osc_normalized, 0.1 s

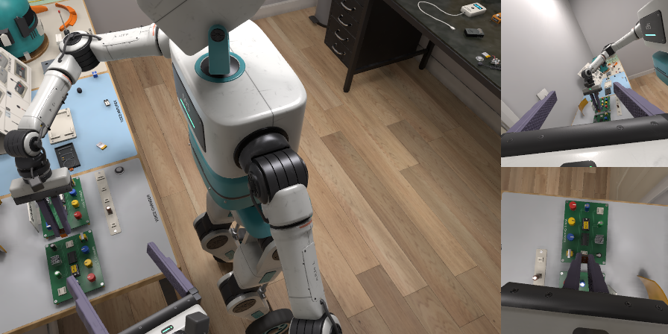R 510 -44 853, 2 34 -94, 100 -7 0, 14. L 368 291 1171, 29 -95 -7, -91 -26 -32, 128. Base. Camera 294 647 1814, -26 -57 -78, -92 40 2

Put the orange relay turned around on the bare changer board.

[0.002, 0.016, -0.055, -0.006, -0.002, 0.024, 1.00, 0.000, 0.000, 0.000, 0.000, 0.000, 0.000, -1.00, 0.000, 0.000, 0.000]
